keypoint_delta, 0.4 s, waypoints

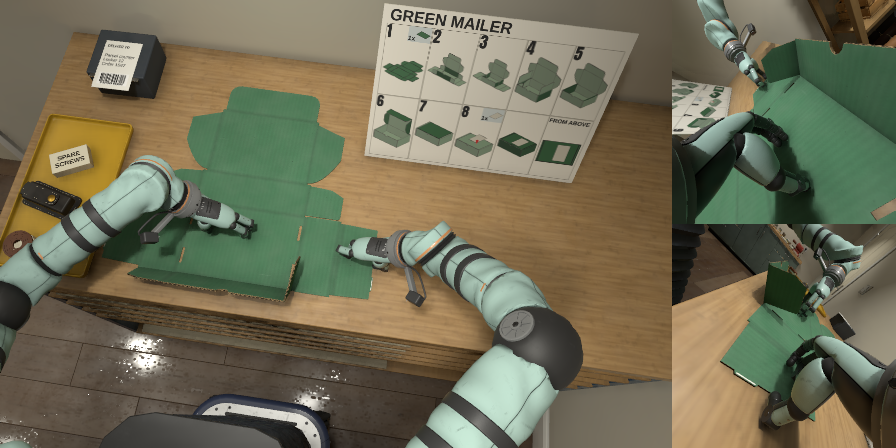R 53 950 274, -10 99 3, -94 -10 33, 26, tips 13 13 91, 13 66 91, 5 36 63. L -205 936 330, 0 100 0, -100 0 8, 55, tips 12 -5 105, 18 -72 105, 3 -72 105. Base. Camera 950, 0 94 35, 100 0 0

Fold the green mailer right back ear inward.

R496503502494499501503499498t500500500i500500500m500500500 L501514500491499500500502499t500501500i500498501m500497501 B500500500
